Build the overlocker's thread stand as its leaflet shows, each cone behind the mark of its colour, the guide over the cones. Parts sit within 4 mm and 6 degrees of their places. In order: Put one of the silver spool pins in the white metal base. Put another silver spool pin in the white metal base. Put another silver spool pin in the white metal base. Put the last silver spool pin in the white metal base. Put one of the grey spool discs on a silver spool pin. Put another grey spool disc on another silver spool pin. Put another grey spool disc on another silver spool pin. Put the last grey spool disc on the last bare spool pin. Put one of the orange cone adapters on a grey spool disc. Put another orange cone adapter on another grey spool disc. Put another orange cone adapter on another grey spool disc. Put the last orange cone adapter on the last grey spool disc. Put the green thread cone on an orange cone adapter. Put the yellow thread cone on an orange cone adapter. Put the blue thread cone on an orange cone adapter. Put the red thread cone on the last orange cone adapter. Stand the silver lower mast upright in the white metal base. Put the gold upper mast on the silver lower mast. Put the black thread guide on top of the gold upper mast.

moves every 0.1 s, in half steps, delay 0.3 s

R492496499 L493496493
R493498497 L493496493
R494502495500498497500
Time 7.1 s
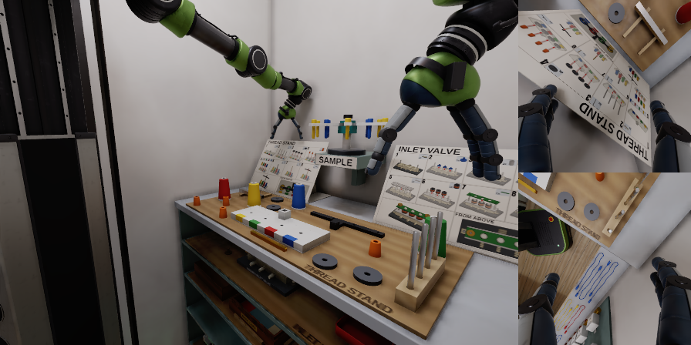C511 R565517341499600500598501481126t500425646i512574647m488574647e502428333 L538512563500600500402500519126t500575645i512426647m488426647e494439499

R499508491501494494500
R504514485501490492500
R509524479502486489500
R512532472501482487500e480576490
R513540464500478483500e479586488
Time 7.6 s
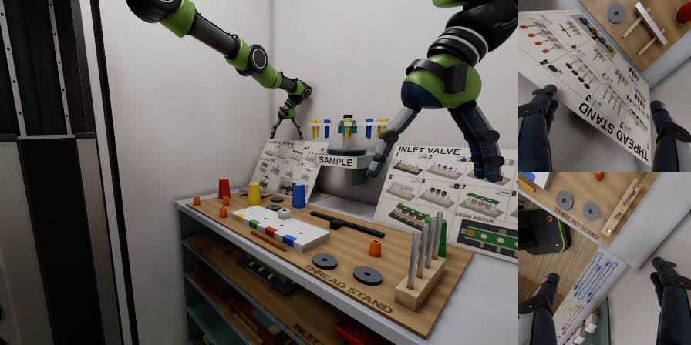C511 R566518340501600500599499483126t500425646i512574647m488574647e502428332 L538512562500600500402500519126t500575645i512426647m488426647e494437499

R514544458500474480500e470594485
R511548453499470478500e464596484 Le500502497
R506550449498468477500
R498550445495464476500
R490546438494462477500
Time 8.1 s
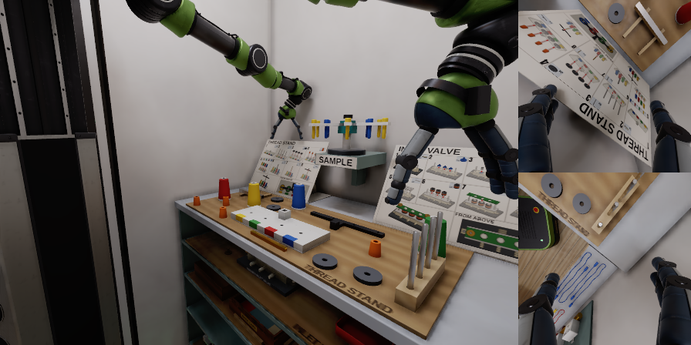C511 R570525334511599501599489497126t500425646i512574647m488574647e499441330 L538512563500600500402500519126t500575645i512426647m488426647e494437500

R481544435491460477500
R470538433488458479500
R455534434487458482500
R444526432484458484500
R431520431483460487500
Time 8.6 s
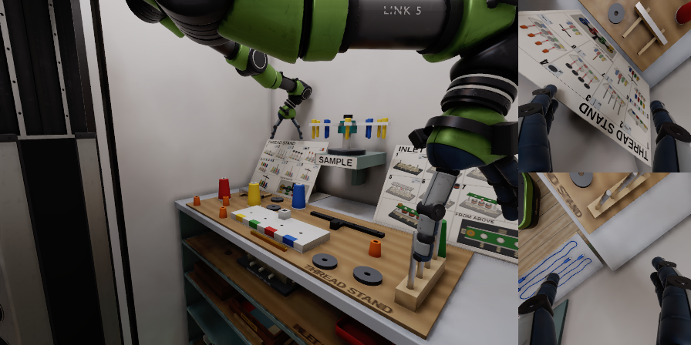C511 R570535323525597503594475522126t500425646i512574647m488574647e488463327 L538512562500600500402500519126t500575645i512426647m488426647e494438499

R421512434482462488500
R413506437480464492500
R407498441479466495500
R404492445480468497500
R404488448480472500500
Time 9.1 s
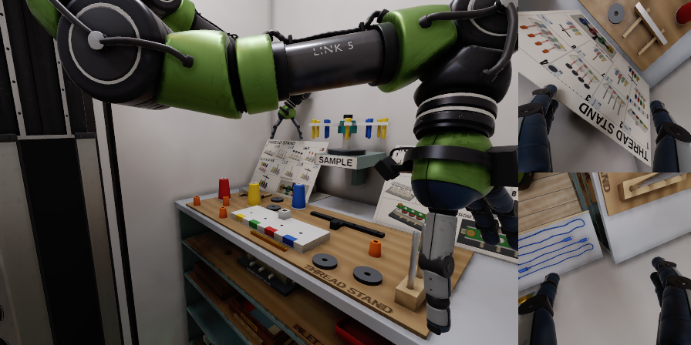C511 R558540310534594501581470550126t500425646i512574647m488574647e469483324 L538512562500600500402500519126t500575645i512426647m488426647e494437500

R406484454480476500500
R412482460481480501500
R420482467484484502500
R430482471487488502500
R444486476490490503500
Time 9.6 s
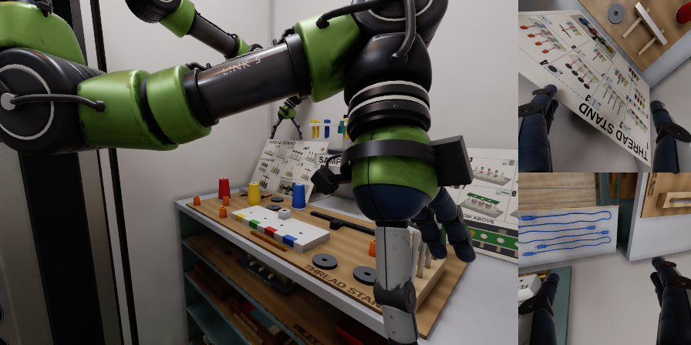C511 R540538300536593495569477569126t500425646i512574647m488574647e449496323 L538512562500600500402500519126t500575645i512426647m488426647e494437500

R458488483
R475492489497496502500
R487496495498498501500
hold
hold
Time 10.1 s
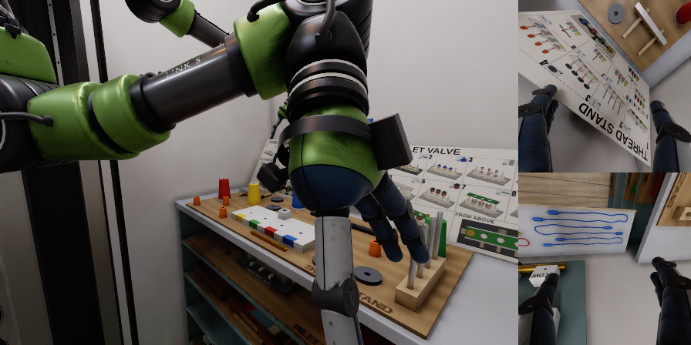C511 R528535296535593491563484576126t500425646i512574647m488574647e437501324 L538512562500600500402500519126t500575645i512426647m488426647e494437499

hold
hold
hold
R496498498
R495498496
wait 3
Rt500502500i500498500m500498500 L498500480498514501500t500497500i500503500m500503500
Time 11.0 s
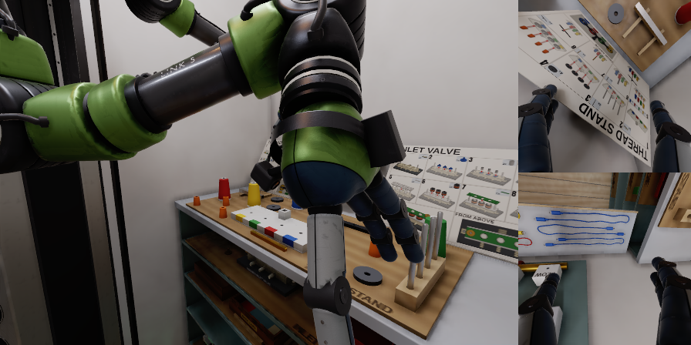C511 R527535295534593490563485576126t500425646i512574647m488574647e435501324 L538512562500600500402500519126t500575645i512426647m488426647e494437499

Rt500511500i500489500m500489500 L498504460498528504500t500489500i500511500m500511500
Rt500512500i500488500m500488500 L500512431495544506500t500488500i500512500m500512500
Rt500511499i500489499m500489499 L498516411494554509500t500489500i500511500m500511500
Rt500510499i500490499m500490499 L497520392493562507500t500489500i500511500m500511500
Rt500511500i500489500m500489500 L494524379495568506500t500489500i500511500m500511500
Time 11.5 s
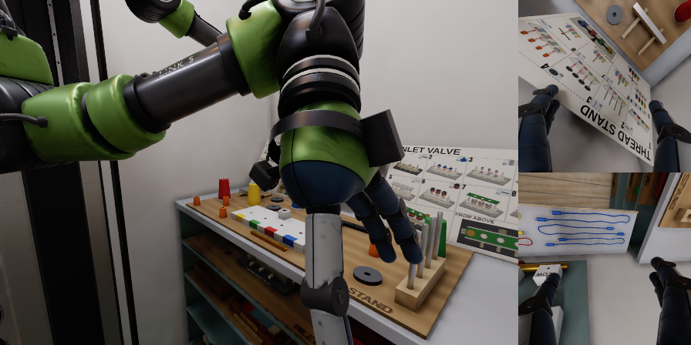C511 R527535295534593490563485576125t500428646i512570647m488570647e435501324 L538512561499600499403499524124t500571646i512430647m488430647e493445497

Rt500512500i500488500m500488500 L491530364496568501500t500489500i500511500m500511500
Rt500513500i500487500m500487500 L490536352498568497500t500489500i500511500m500511500
Rt500512500i500488500m500488500 L486540343500564493500t500489500i500511500m500511500
Rt500512500i500488500m500488500 L485540338505562489500t500494500i500505500m500505500
Rt500512500i500488500m500488500 L485538338505558487500t500499500
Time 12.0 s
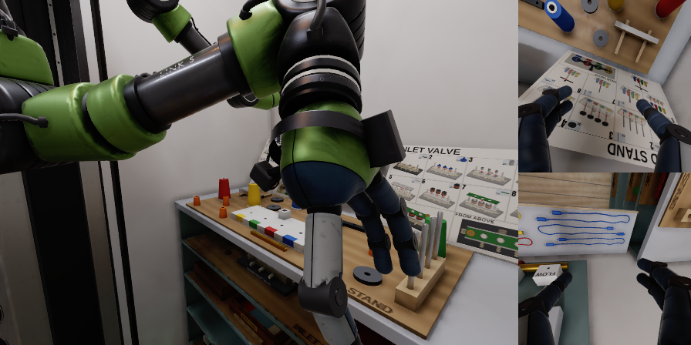C511 R527535295534593490563485576088t500447646i512552647m488552647e435501324 L538517541494600497421497561088t500553646i512448647m488448647e486473479

Rt500512500i500488500m500488500 L487536337507556485500t500495500i500504500m500504500
Rt500512500i500488500m500488500 L490532338510556486500t500485498i500512499m500512499
Rt500512500i500488500m500488500 L497526337511556487500t500496500i500503500m500503500
Rt500512500i500488500m500488500 L504516337512558489500t500503500i500499500m500499500
Rt500503499i500498499m500498499 L511506337510558490500i500495500m500495500
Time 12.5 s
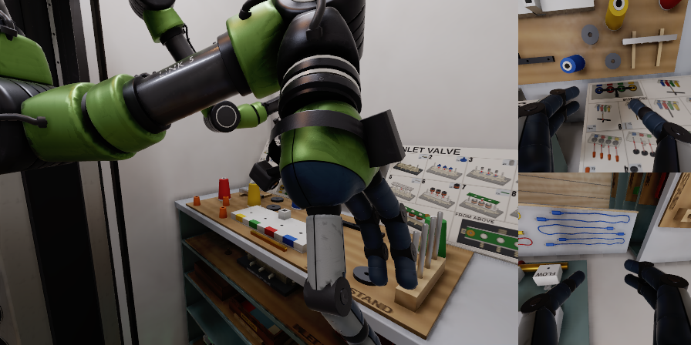C511 R527535295534593490563485576052t500465646i512534647m488534647e435501324 L535525510501600501452500588070t500544646i512457647m488457647e469494456

Rt500512496i500491497m500491497 L523494339511562495500t500504500
Rt500502500i500498500m500498500 L530484343509562499500
Rt500510497i500492498m500492498 L539472352510564503500
Rt500498502i500501502m500501502 L542466362506560505500
Rt500504499i500497499m500497499 L541464382506554505500
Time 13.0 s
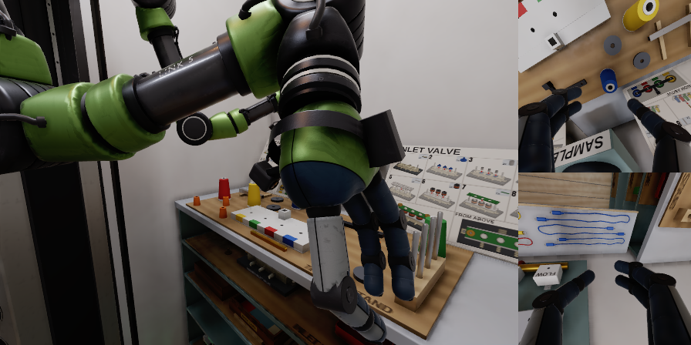C511 R527535295534593490563485576026t500479644i512522646m488522646e435501324 L536528478510599507490494599065t500542646i512459647m488459647e452502440

Rt500511496i500491498m500491498 L536468406503544505500
Rt500501500i500499500m500499500 L523478439502530503500
Rt500505499i500495499m500495499
Rt500491504i500505502m500505502
hold
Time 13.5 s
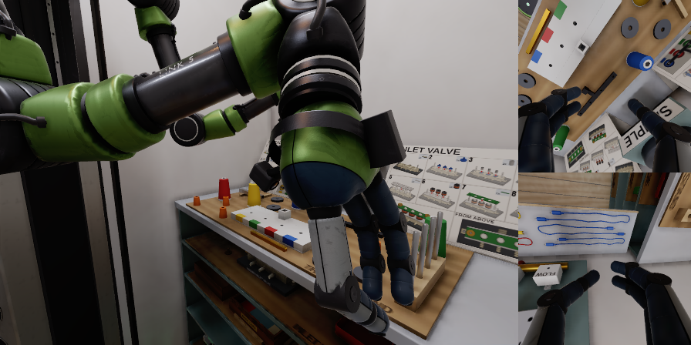C511 R527535295534593490563485576012t500487643i512515645m488515645e435501324 L544522452510599509529488595066t500542646i512459647m488459647e453502435

hold
hold
hold
hold
L497498500
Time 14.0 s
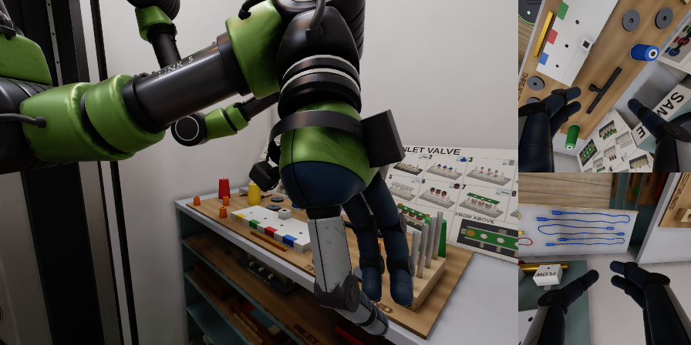C511 R527535295534593491563485576017t500482645i512516646m488516646e435501324 L545521448510599509536488593066t500542646i512459647m488459647e454502434

hold
L496498501
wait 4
B500500505
B501499515
B502499527
B503498537
B503498546
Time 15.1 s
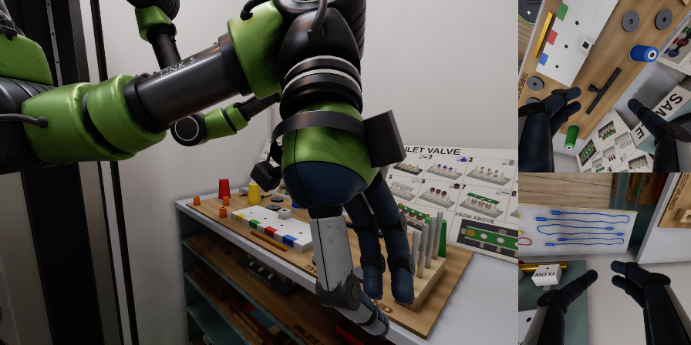C511 R527535296534593491562485577019t500482646i512517646m488517646e435501324 L545521449510599509535488593066t500542646i512459647m488459647e454502434

B504497556
B505497564
B506496571
B506496576
B506496581
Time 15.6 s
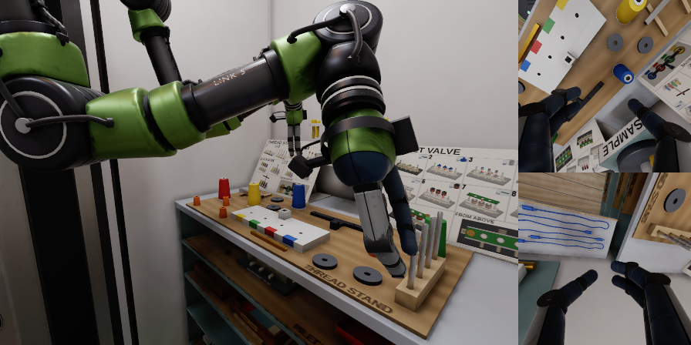C511 R542535316535593496549485586019t500482646i512517646m488517646e445501329 L534521470508599510520488597066t500542646i512459647m488459647e448502440

B506497583
B506497584
B506496584
B506496582
B506496578
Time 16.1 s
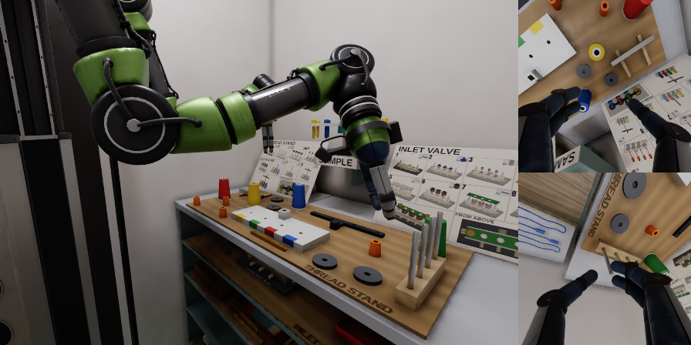C511 R558535356535593506523485596019t500482646i512517646m488517646e462501341 L508521501505599512492488599066t500542646i512459647m488459647e434502448

B505497573
B505497567
B504497559
B504497550
B503498540
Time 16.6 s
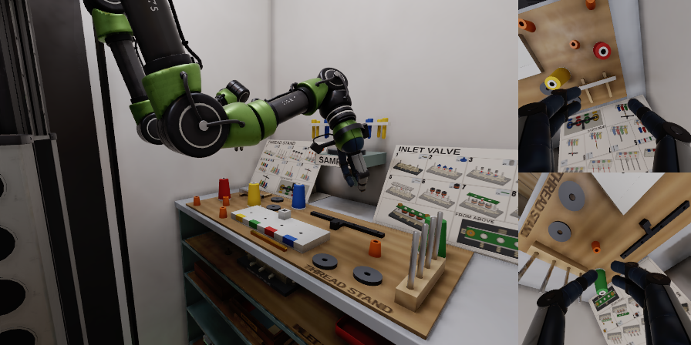C511 R563535399532593516495485599019t500482646i512517646m488517646e474501358 L474521525502599513465489593066t500542646i512459647m488459647e417502453

B502499530
L500498497 B501499519
B500499509
hold
hold
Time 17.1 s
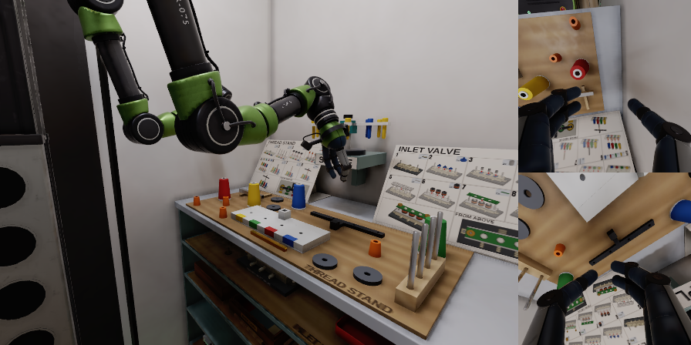C511 R560535422529593520480485597019t500482646i512517646m488517646e480501369 L454521533500599513451489586066t500542646i512459647m488459647e407502454

hold
hold
hold
R499500498 L499500498
R499510498e501510502 L499510498e501510502
R498526497e501526502 L498526497e501526502
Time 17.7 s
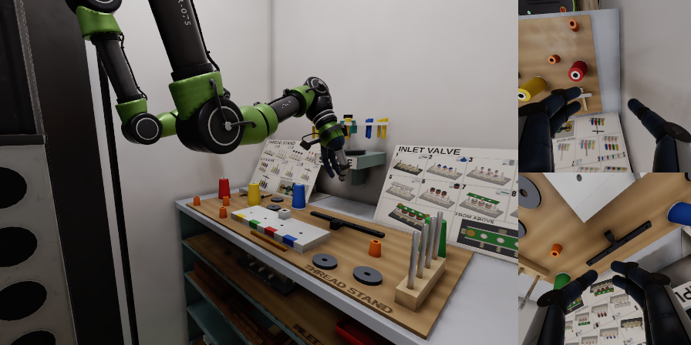C511 R560535423529593521480485597019t500482646i512517646m488517646e480501370 L453521533500599513450488586066t500542646i512459647m488459647e406502453

R498542497e501542502 L498542497e501542502
R499550498e501552502 L499548498e501552502
R500544500e502546503 L499542498e502546503
Re502530503 L500526500e502530503
L499512498
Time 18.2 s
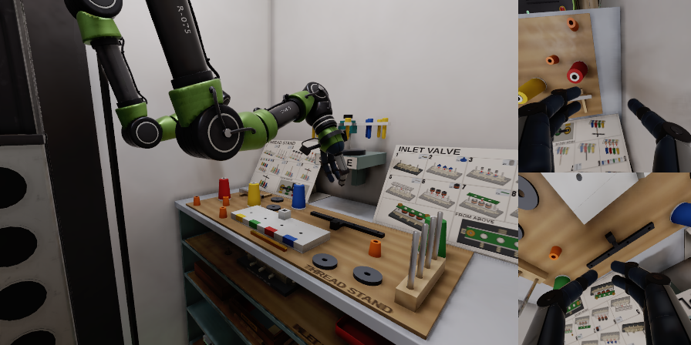C511 R560539423529593521480485597019t500482646i512517646m488517646e480504370 L453525533500599513450489586066t500542646i512459647m488459647e406505453

hold
R498500497
hold
hold
hold
